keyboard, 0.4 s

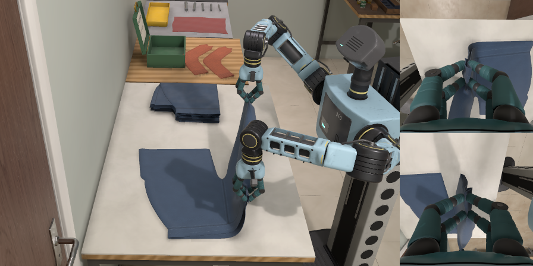R 205 845 1480, 0 100 0, 100 0 1, 0, tips 18 -10 129, 19 6 128, -19 8 129, -19 -7 129. L 176 955 1075, 0 100 0, -100 0 -1, 0, tips 19 9 129, 19 -7 129, -19 -8 129, -19 7 128. Base. Camera 1914, 2 56 83, 100 -3 0

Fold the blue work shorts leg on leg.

R> d28 w6 L> d28 w6 B 27 0 -0.1
